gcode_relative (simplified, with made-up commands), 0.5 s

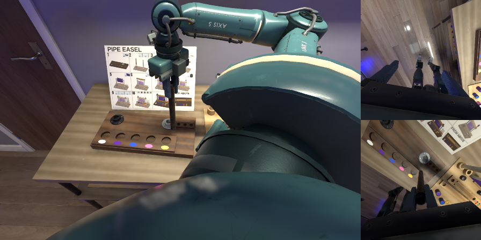R 322 -381 269, -1 0 -100, -12 -99 0, 20. L 376 180 337, 0 0 -100, 0 -100 0, 110. Base. Head -56 48. Camera 74 -65 584, 37 -55 -75, -83 -56 0

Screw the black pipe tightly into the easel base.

T1 G91 G1 X130.9 Y39.7 Z-0.2 A0.0 B0.2 C7.6 S0.3
